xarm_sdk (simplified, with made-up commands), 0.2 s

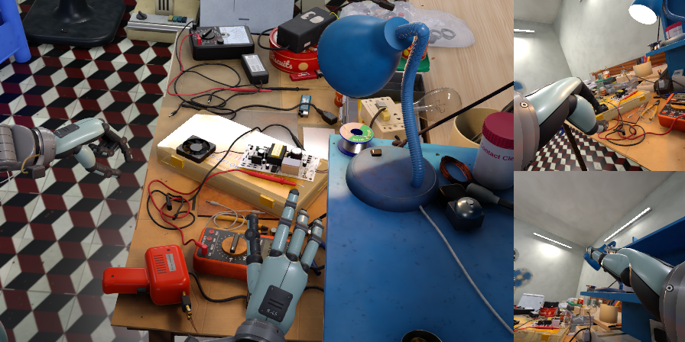R 558 -87 223, 72 64 -28, 43 -8 90, 22, tips 69 88 87, 34 142 98, 6 107 129, -18 107 122. L 567 314 123, 56 -28 -78, -83 -12 -55, 9, tips 16 -29 124, 16 -62 125, 7 -43 74, -10 -40 65. Camera -59 -654 1029, 55 55 -62, 74 -67 6
right.set_servo_cartesian([558.1, -86.6, 223.4, 107.4, -19.3, 125.7])
right.set_gripper_position(196)
right.move_thumb(69.0, 87.6, 87.0)
right.move_index(33.9, 142.3, 98.1)
right.move_middle(5.6, 107.1, 129.2)
right.move_ring(-18.3, 107.3, 121.7)
left.set_servo_cartesian([566.9, 314.0, 122.9, -145.0, -17.5, -93.6])
left.set_gripper_position(75)
left.move_thumb(15.5, -29.1, 124.1)
left.move_index(15.8, -61.8, 125.1)
left.move_middle(6.6, -43.5, 74.2)
left.move_ring(-9.7, -40.0, 65.3)

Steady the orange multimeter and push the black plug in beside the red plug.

right.set_servo_cartesian([574.7, -59.2, 197.9, 112.2, -8.2, 121.6])
right.set_gripper_position(167)
right.move_thumb(68.8, 87.4, 87.5)
right.move_index(33.8, 146.3, 93.1)
right.move_middle(5.6, 95.1, 130.2)
right.move_ring(-16.2, 95.3, 123.7)
left.set_servo_cartesian([582.5, 303.2, 107.0, -149.8, -7.6, -97.1])
left.set_gripper_position(55)
left.move_thumb(14.5, -29.1, 124.1)
left.move_index(14.8, -63.8, 125.1)
left.move_middle(5.3, -43.5, 73.7)
left.move_ring(-9.7, -39.9, 65.5)
